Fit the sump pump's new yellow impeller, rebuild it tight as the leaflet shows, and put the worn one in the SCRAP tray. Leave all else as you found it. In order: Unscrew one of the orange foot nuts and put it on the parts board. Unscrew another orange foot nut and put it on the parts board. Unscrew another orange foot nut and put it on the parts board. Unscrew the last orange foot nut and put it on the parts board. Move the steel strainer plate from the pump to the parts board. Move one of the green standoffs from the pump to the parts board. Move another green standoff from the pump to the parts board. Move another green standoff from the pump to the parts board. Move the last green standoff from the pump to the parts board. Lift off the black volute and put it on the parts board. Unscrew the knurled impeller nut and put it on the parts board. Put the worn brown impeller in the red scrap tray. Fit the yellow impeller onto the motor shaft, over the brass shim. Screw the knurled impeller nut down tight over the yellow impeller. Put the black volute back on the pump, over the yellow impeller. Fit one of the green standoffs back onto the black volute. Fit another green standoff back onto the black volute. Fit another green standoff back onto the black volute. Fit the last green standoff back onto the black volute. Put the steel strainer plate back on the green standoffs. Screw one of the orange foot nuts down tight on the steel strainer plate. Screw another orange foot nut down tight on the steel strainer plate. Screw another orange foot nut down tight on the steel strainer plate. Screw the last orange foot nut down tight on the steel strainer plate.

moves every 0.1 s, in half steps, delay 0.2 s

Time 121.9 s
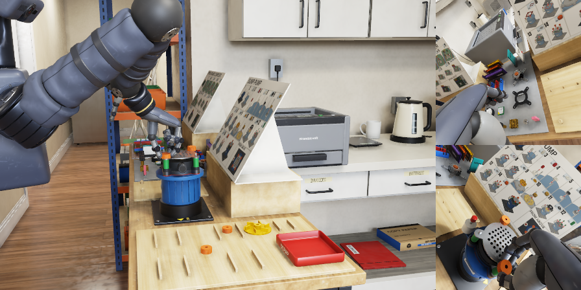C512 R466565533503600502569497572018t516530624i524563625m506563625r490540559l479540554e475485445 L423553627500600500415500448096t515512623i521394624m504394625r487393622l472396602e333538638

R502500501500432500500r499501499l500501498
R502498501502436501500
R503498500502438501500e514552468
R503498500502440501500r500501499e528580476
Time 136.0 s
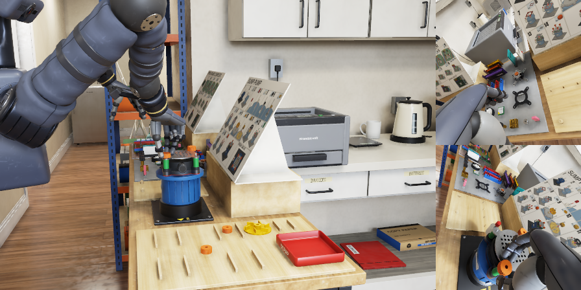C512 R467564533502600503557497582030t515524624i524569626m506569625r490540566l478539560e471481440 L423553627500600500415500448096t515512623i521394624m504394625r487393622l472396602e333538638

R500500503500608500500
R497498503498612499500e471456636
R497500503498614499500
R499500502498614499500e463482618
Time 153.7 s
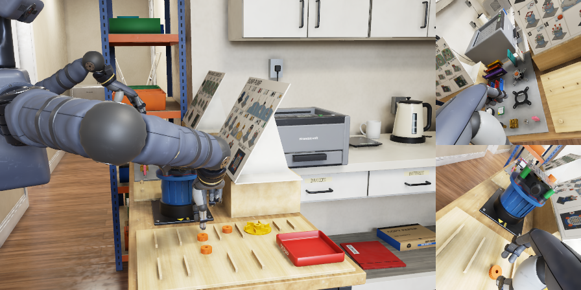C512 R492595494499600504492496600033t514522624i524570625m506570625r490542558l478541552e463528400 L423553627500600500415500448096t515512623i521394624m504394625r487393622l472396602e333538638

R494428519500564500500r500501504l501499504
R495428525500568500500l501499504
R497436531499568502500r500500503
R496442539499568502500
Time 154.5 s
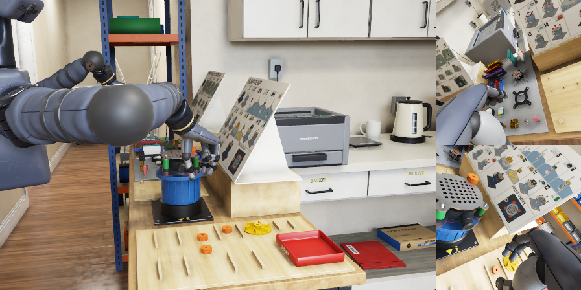C512 R490567509503600502584496555034t514522624i524571625m506571625r490540566l479539559e471518409 L423553627500600500415500448096t515512623i521394624m504394625r487393622l472396602e333538638

R489464578499592502500
R486472585499598502500e540430704
R482478592499602502500e507432711
R481484597497604500500e467420703
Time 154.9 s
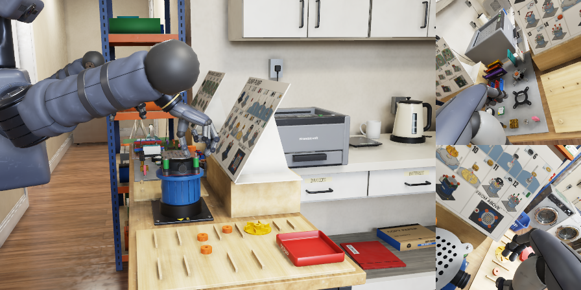C512 R488560523504600501600496497034t514522624i524571625m506571625r490540566l479539559e484502447 L423553627500600500415500448096t515512623i521394624m504394625r487393622l472396602e333538638

R483490598497602500500e436422690
R484492596500598500500e430458666
R485498592500592500500e437498646
R488508579500582500500e451530623
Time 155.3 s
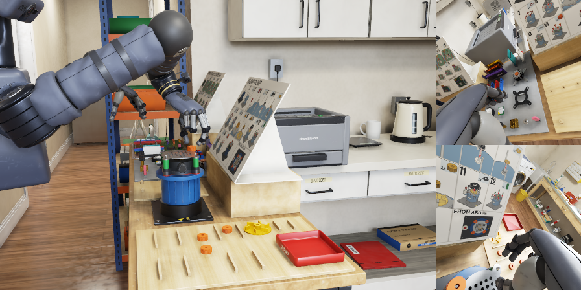C512 R485557545503600497569496428034t514522624i524571625m506572625r490540566l479539559e474488488 L423553627500600500415500448096t515512623i521394624m504394625r487393622l472396602e333538638

R493516554500562500500e475546579
R497522529503544500500e499550541
R501520508503532500500
R501518498500528500500
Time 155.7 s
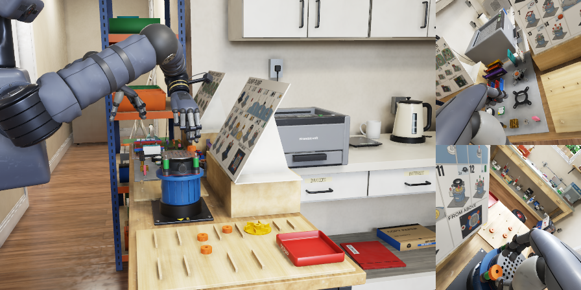C512 R483560557501600496526495404034t514522624i524571625m506571625r490540566l479539559e468497507 L423553627500600500415500448096t515512623i521394624m504394625r487393622l472396602e333538638

R501520498500534500500e493510515
R500522500500538500500e475488523
R500512503501524498500e476482516
Re490492505
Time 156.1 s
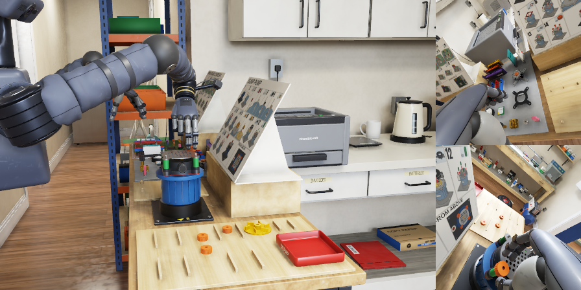C512 R483565557500600495498495400034t514522624i524571625m506571625r490540566l479539559e466499511 L423553627500600500415500448096t515512623i521394624m504394625r487393622l472396602e333538638

hold
hold
R501500498
Rt501501500i500499500m500499500
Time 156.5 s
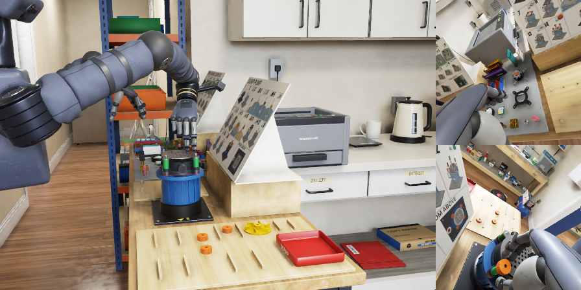C512 R483565558500600496497496400034t514522624i524571625m506571625r490540566l479539559e465498512 L423553627500600500415500448096t515512623i521394624m504394625r487393622l472396602e333538638

Rt501506500i500495500m500495500
Ri500495500
Rt500505500i500495500m500495500
Rt500505500i500494500m500495500
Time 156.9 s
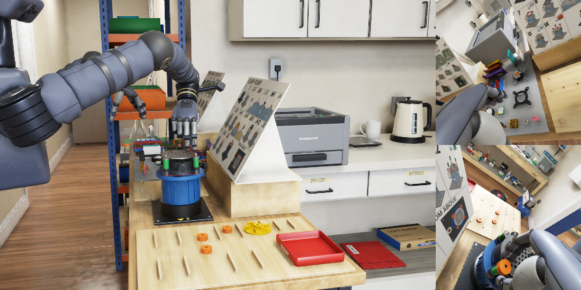C512 R483565558500600496498496400026t515526624i524567625m506568625r490540566l479539559e465497512 L423553627500600500415500448096t515512623i521394624m504394625r487393622l472396602e333538638

R500500500500498500500i500495500m500495500
R500500500500496500500t500499500m500495500e507506495
R500500497500482500500t500503499m500498499e515508489
R498500499499462502500t500509498i499495499m500497498r500500499l500501499e519508484
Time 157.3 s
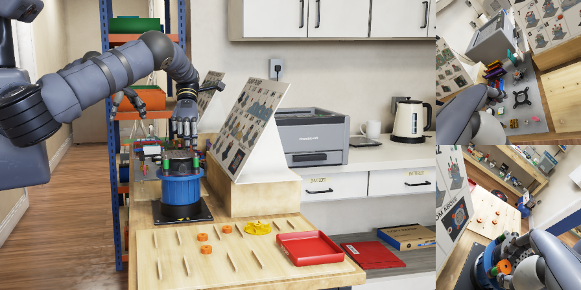C512 R483565558500600496499496400020t515528625i524563626m506563626r490540566l479539559e466498512 L423553627500600500415500448096t515512623i521394624m504394625r487393622l472396602e333538638

R500500500499434502500t500513497i499495498m500497498r500500497l500500497e523504473
R500500500500408500500t499511497m500498499l501500497
R500500500503394500500t499509497r500500497l501500497
R500500497502388501500t499509497m500496498r500500497
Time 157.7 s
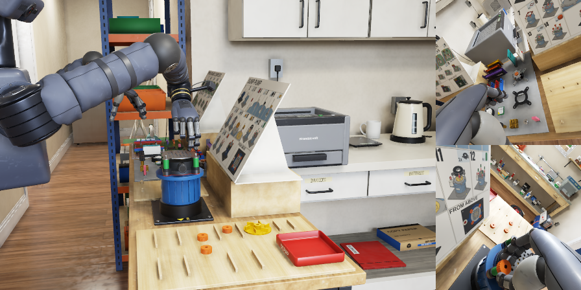C512 R483565558501600496545496411019t516529625i524563626m506563625r490540563l479539557e470497506 L423553627500600500415500448096t515512623i521394624m504394625r487393622l472396602e333538638

R501498498500388500500t500510497i499494498r500500497l500500498
R501498498500388500500t500512497i499493498m500495498r500500497l500500498
R500498500500388500500t500513497r500500497l500501498e531484408
R498498499500388500500l500501498
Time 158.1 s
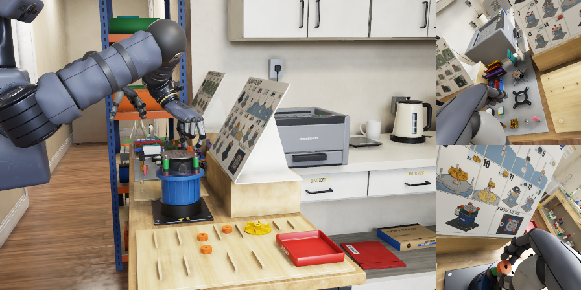C512 R483565558503600499599497487018t515529624i524562625m506563625r491540559l479539554e475492490 L423553627500600500415500448096t515512623i521394624m504394625r487393622l472396602e333538638

R500498497502388501500r500501498e533510389
R501500498502388501500
R501500498503398500500r499501499l500501499e523532402
R501498498502410501500
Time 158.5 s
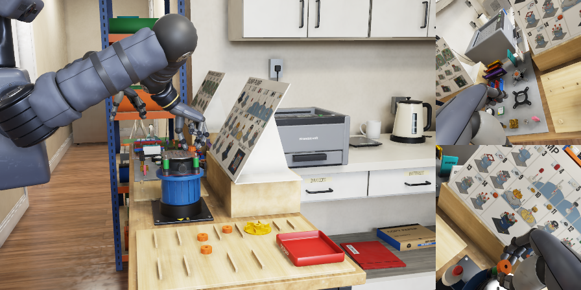C512 R483565557503600501582497558018t515530624i525562625m506563625r491541557l479540552e482493467 L423553627500600500415500448096t515512623i521394624m504394625r487393622l472396602e332538638

R500500500502418501500
R502500501502426501500i498493498r500502499l500501499
R501498498502430501500
R502498501500432500500
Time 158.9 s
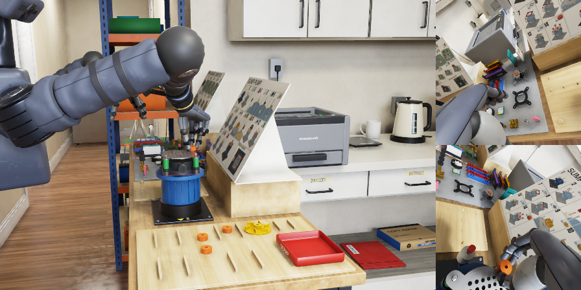C512 R483565557501600503531497595018t515530624i524562625m506563625r490542557l478541551e485501454 L423553627500600500415500448096t515512623i521394624m504394625r487393622l472396602e333538638

R502500501500430500500
R500500500500426500500
R500500500502424501500
R502500501500418500500
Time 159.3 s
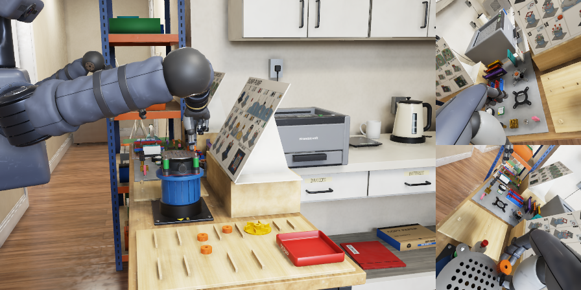C512 R483565557499600503478497598018t515530624i524562625m506563625r490543556l478542551e488512454 L423553627500600500415500448096t515512623i521394624m504394625r487393622l472396602e333538638

R502500501500404500500
R500500500500394500500e499528597
R500500500500388500500
R499500502500386500500e478506625
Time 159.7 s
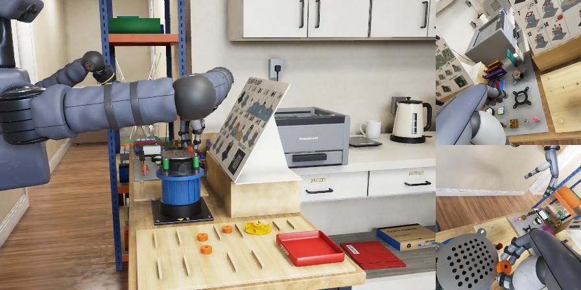C512 R483565557496600502415496552018t515530624i524563626m506563625r490543556l478542550e490522468 L423553627500600500415500448096t515512623i521394624m504394625r487393622l472396602e333538638

R499500502498386499500
R499498502498396499500
R499498502498418499500e463480584
R497500500497432497500e461448561
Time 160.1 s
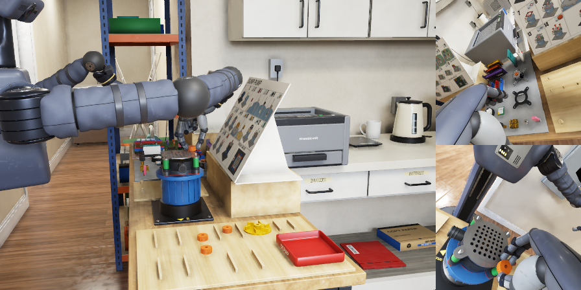C512 R483565558494600500403495475018t516529625i524563626m506563625r490543556l478542550e484523493 L423553627500600500415500448096t515512623i521394624m504394625r487393622l472396602e333538638

R497500500498436496500e454424558
R497498500498434496500e444418560
R498498499498430496500e441428557
R500498500498428499500e446448546
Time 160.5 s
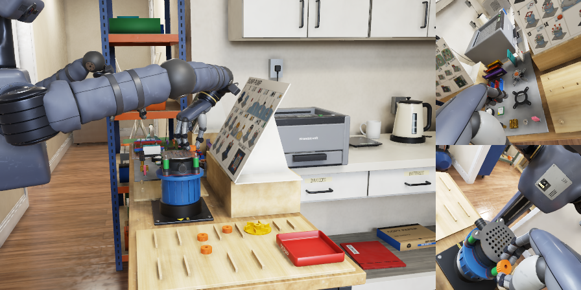C512 R483565558496600498422496437018t516529625i524562625m506562625r490543556l478542550e475509506 L423553627500600500415500448096t515512623i521394624m504394625r487393622l472396602e333538638

R500498500498446499500
hold
hold
hold
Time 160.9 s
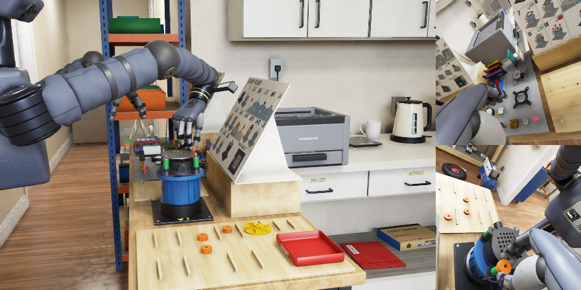C512 R483565558497600497450496413018t516529625i524563626m506562625r490543556l478542550e468503512 L423553627500600500415500448096t515512623i521394624m504394625r487393622l472396602e333538638

Rm500497499
Rt500506498i499497499m500498499
R498498499498506499500t500499500i500501500m500500499
R498498499498526499500t500498500i500502500m500501500
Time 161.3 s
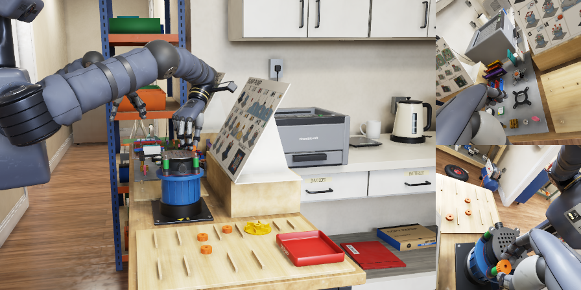C512 R483565558497600497450496413019t516529624i524563626m506563625r490543556l478542550e468503512 L423553627500600500415500448096t515512623i521394624m504394625r487393622l472396602e332538638

R501500498500548500500t500497500i500503500m500503500e522518480
R501502498500576500500t500497500i500504500m500504500e546536452
R503502497500600500500t500497500i500505500m500505500r500499502l500499502e565544427
R504500495500610500500t499498500i500503500r500499504l500499503e567536402
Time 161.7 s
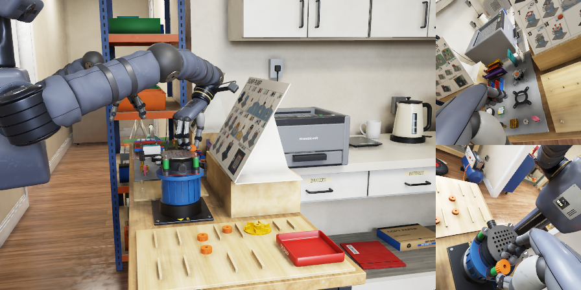C512 R483565558497600497417496444027t516525625i524567626m506566625r490543556l478542551e473507507 L423553627500600500415500448096t515512623i521394624m504394625r487393622l472396602e332538638

R502498494500614500500r500497505l501498506e563528386
R500498497500614500500r500499506l500499503e554530375
R498498499503614500500
R500498500503614500500r500501503l500500502
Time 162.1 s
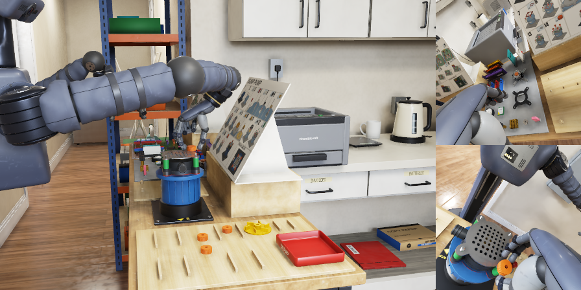C512 R483565557496600499401496516030t515524625i524570626m506569625r490540562l478540556e486514484 L423553627500600500415500448096t515512623i521394624m504394625r487393622l472396602e333538638

R501498498501612498500r500500502
R498498499501604498500r500500502e495458407
R496498499503598500500l500500502
R497500500503586500500e475426458
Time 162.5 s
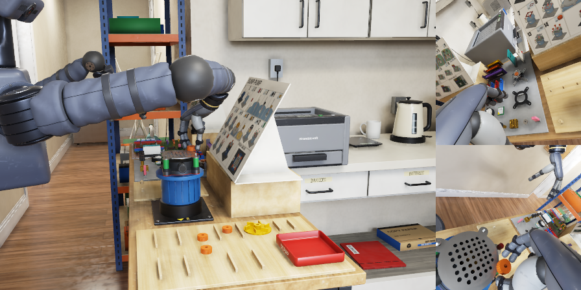C512 R483565557498600502445497584031t515524625i524570626m506569625r490541565l478540558e488509461 L423553627500600500415500448096t515512623i521394624m504394625r487393622l472396602e333538638

R498500499503572500500l501500501
R498500499500564500500l501499501e457402508
R497500500500562500500
R499498502500554500500
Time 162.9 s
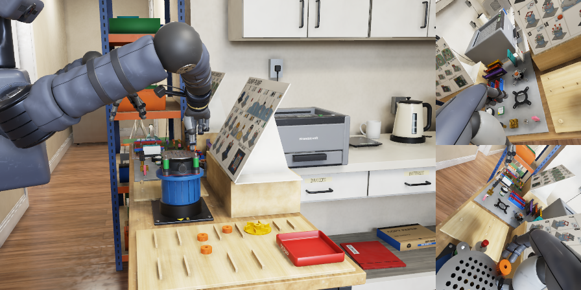C512 R483565557500600504500496600031t515524625i524570626m506569625r490541566l479540559e481491457 L423553627500600500415500448096t515512623i521394624m504394625r487393622l472396602e333538638

R497498500500546500500
R500500500500544500500e430424558
R501500498500544500500e455458541
R500500500500544500500e486488520
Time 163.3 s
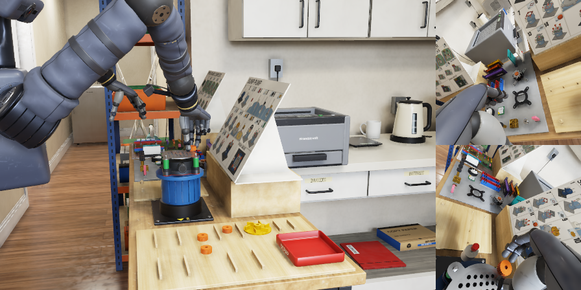C512 R483564557501600504537496593031t515524625i524570626m506569625r490541566l479539560e466471468 L423553627500600500415500448096t515512623i521394624m504394625r487393622l472396602e333538638

R501500498500560500500e506508515
R500500500500582500500
R500500503500598500500e498514558
R498498506498608499500e525546563
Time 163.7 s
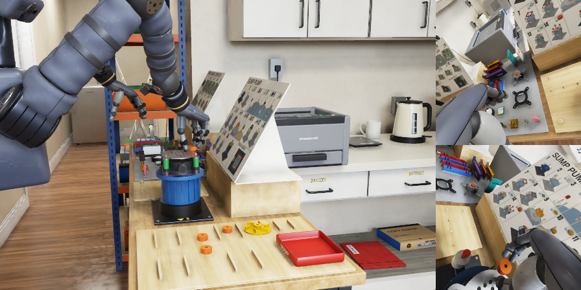C512 R483565557502600503575496567031t515524625i524570626m506569625r490541566l479539560e464470474 L423553627500600500415500448096t515512623i521394624m504394625r487393622l472396602e333538638

R497500503498612499500e544574569
R501502498499614502500e546594576
R501504498499614502500e525582579
R498504499499614502500
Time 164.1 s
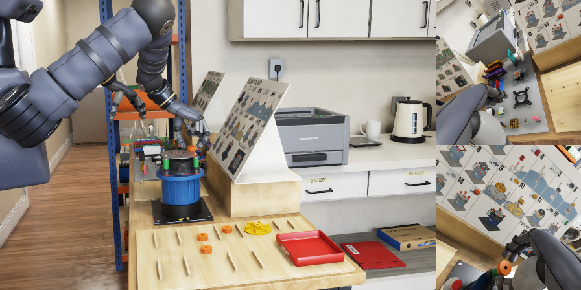C512 R483564558504600500599496490031t515524625i524570626m506569625r490541566l479539560e472484488 L423553627500600500415500448096t515512623i521394624m504394625r487393622l472396602e333538638

R496502499499614502500e474530577
R496502499499614502500
R497500500499600502500
R500502500499576502500e505552528
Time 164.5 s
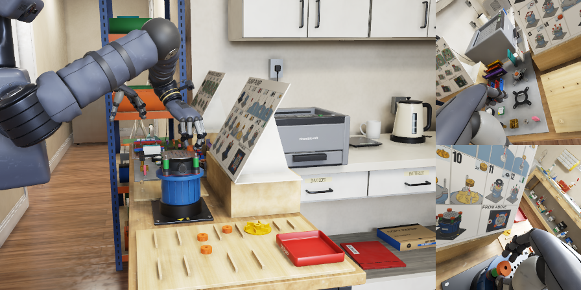C512 R483564558503600497556496418031t515524625i524570626m506569625r490541566l479539560e469493504 L423553627500600500415500448096t515512623i521394624m504394625r487393622l472396602e333538638

R501500498499558502500
R501502498499550502500e493514515
R498500499500546500500e469478524
R499498502501528498500e472474518
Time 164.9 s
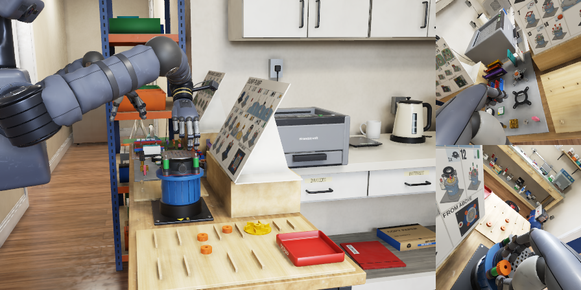C512 R483565557500600495510495401031t515524625i524570626m506569625r490541566l479539560e469501510 L423553627500600500415500448096t515512623i521394624m504394625r487393622l472396602e333538638

hold
hold
hold
hold
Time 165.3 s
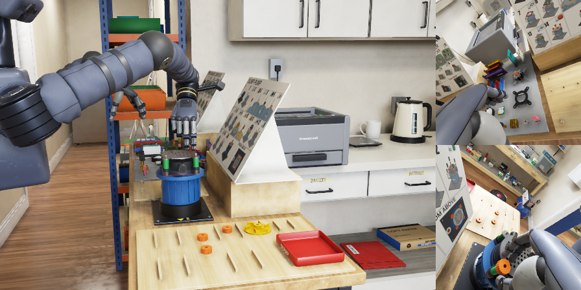C512 R483564558500600496497496400031t515524625i524570626m506569625r490541566l479539560e465498512 L423553627500600500415500448096t515512623i521394624m504394625r487393622l472396602e333538638

Rt500505500i500495500m501497501
Rt500506500i500494500m501496501
R501502498500498500500t500506500i500494500m500495500
R501502498500492500500t500505500i500494500m500494500e508506494
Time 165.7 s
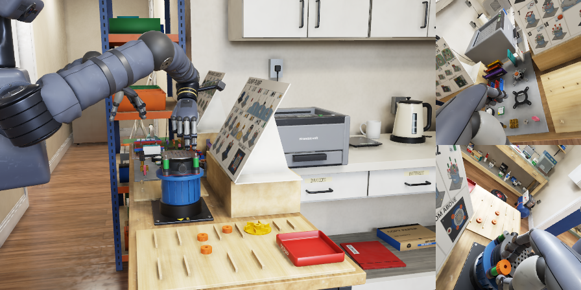C512 R483564558500600496498496400024t515527625i524566626m507567626r490541566l479539560e465498512 L423553627500600500415500448096t515512623i521394624m504394625r487393622l472396602e333538638

R500500497500474500500t500500499m500494500e516508487
R500500497500452500500t500504499i499497499m500498499e521506478
R500500500500424500500t500510497i499496498m500498498r500500498l500500498
R499500502500400500500t501516496i499495498m500497497r500500497l501500497
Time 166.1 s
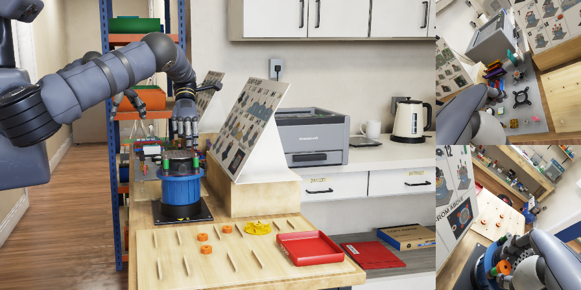C512 R483564557501600496518496402020t515527625i524562626m506562626r490541566l479539560e468499509 L423553627500600500415500448096t515512623i521394624m504394625r487393622l472396602e333538638

R498500499500390500500m500496498r500500497e510452448
R500500497500388500500t501513497i499494498m500494498r500500497l501501497e522464434
R500498497500388500500i499493498r500500497
R501498498502388501500r500500497l500500498
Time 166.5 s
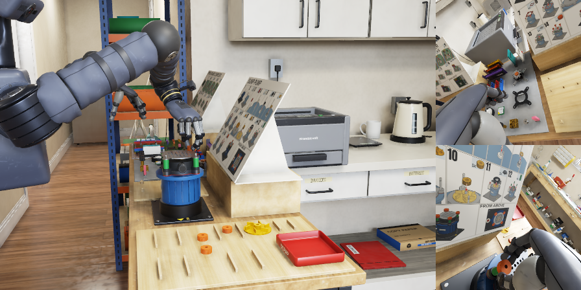C512 R483565558503600498583496445019t516529624i524563626m507563625r490540563l479539556e471491498 L423553627500600500415500448096t515512623i521394624m504394625r487393622l472396602e333538638

R501500498502390501500r500500497l500500498e535492403
R501500498500390500500
R501498498500388500500m499495498r500501497l500501498e533518389
R501500498502390501500
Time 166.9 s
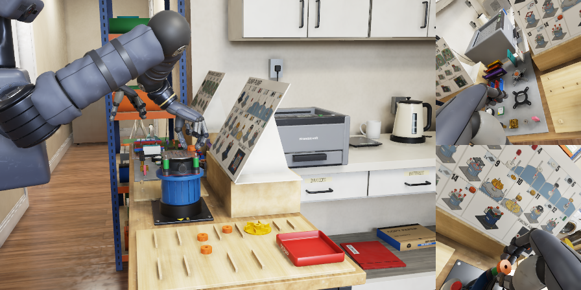C512 R483565557504600501593496537018t515529625i524562626m507563625r490540559l479540553e479490477 L423553627500600500415500448096t515512623i521394624m504394625r487393622l472396602e333538638

R501500498502402501500e522532409
R501498498502416501500r499501499l500501499
R501500498502424501500
R501500498502430501500
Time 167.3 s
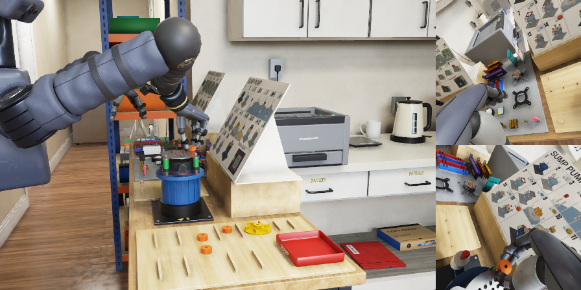C512 R483564557502600503552497585018t516530624i524563626m506563625r490541557l479541552e483496458 L423553627500600500415500448096t515512623i521394624m504394625r487393622l472396602e333538638

R503498500502434501500t500512497r500501499
R502498501502434501500e520566488
R502500501500432500500e523580498
R503500500500428500500
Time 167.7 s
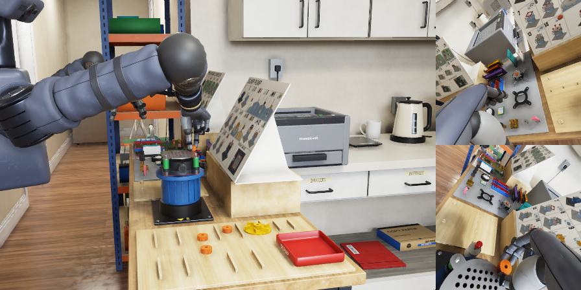C512 R483564557500600504503496600019t515529625i524562626m506563625r490543556l478541551e487506452 L423553627500600500415500448096t515512623i521394624m504394625r487393622l472396602e333538638

R501500498500424500500
R502500501500414500500
R502500501500402500500e503534576
R502500501500392500500
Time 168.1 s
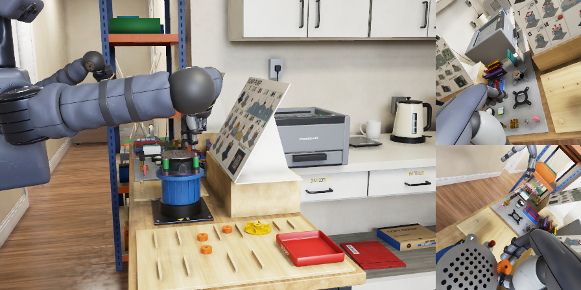C512 R483564557498600503447496585018t515530625i524563626m506563625r490543556l478541551e490520459 L423553627500600500415500448096t515512623i521394624m504394625r487393622l472396602e333538638

R500500503500388500500
R499500502500386500500e476504624
R499500502498386499500
R499500502497400497500
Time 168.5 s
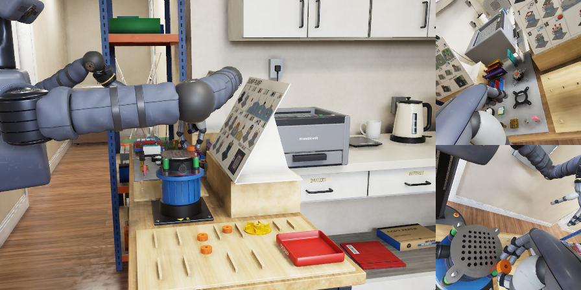C512 R483564557495600502402495518018t515530625i524563626m506563625r490543556l478541551e488524482 L423553627500600500415500448096t515512623i521394624m504394625r487393622l472396602e333538638

R497500500497422497500e464474580
R497500500498434499500e461434561
R497500500500436497500e452414556
R497498500498434496500e442420559
